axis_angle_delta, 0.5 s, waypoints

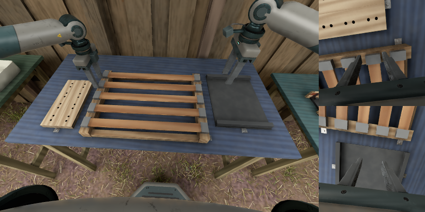R 608 -267 156, 0 3 -100, 100 0 0, 54. L 634 341 74, 0 0 -100, 100 0 0, 58. Base. Head 3 54. Camera 130 4 576, 59 3 -81, 5 -100 0

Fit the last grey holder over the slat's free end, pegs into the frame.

right position: -0.1 0.0 0.0; rotation: -0.02 -0.76 0.65 0.1
left position: -2.7 8.7 8.0; rotation: -0.44 -0.89 -0.11 0.2
base: 0.0 0.0 0.0
